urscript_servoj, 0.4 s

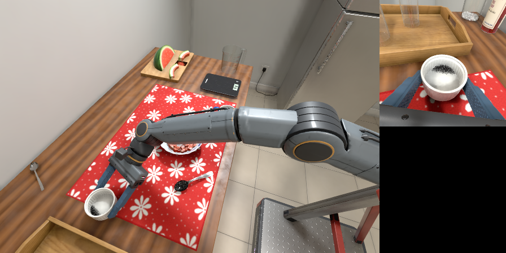R joints -2 70 47 64 55 78, 958 231 32, 31 75 -58, 92 -38 0, 87. Torso joints 528. Camera 650 326 636, 20 -63 -75, -94 -33 3
servoj([-0.0324, 1.2269, 0.8278, 1.1169, 0.9652, 1.3668])
rq_move(81)
set_torso([0.528])

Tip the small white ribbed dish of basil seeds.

servoj([-0.0316, 1.2454, 0.8216, 1.1394, 0.9662, 1.3521])
rq_move(47)
